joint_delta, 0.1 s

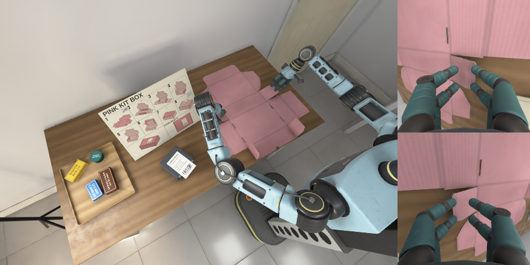R joints 59 27 -38 59 71 -96 -72, 597 -196 59, 0 41 -91, -1 91 41, 21, tips 18 -21 132, 19 17 131, -19 17 131, -19 -21 132. L joints 59 28 -38 60 71 -96 -72, 595 207 58, 0 -41 -91, 0 91 -41, 22, tips 19 21 132, 19 -17 131, -19 -16 131, -19 21 132. Torso joints 632. Base. Camera 225 535 898, 36 -21 -91, -48 -88 1

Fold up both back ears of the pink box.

R517478499512501486535485t500506498i500500500m500500500r500507498 L518477499512501487535485t500493498i500500500m500499500r500492498 B500500500
